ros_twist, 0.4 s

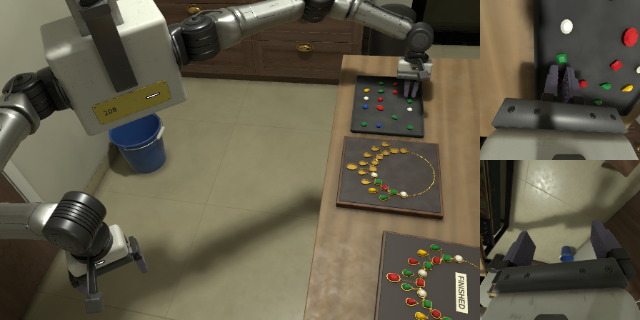R 603 -151 1054, 0 0 -100, 0 -100 0, 94. L 265 812 824, 20 -16 -97, -64 -77 0, 11. Camera 1068 -1 1742, -65 18 -74, 40 91 -13

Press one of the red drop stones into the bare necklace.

right_twist: {linear: {x: 0.000, y: 0.000, z: 0.000}, angular: {x: 0.00, y: 0.00, z: 0.00}}
right_gripper: {position: 0.094}
left_twist: {linear: {x: 0.009, y: -0.012, z: 0.060}, angular: {x: 0.00, y: 0.00, z: 0.05}}
left_gripper: {position: 0.000}
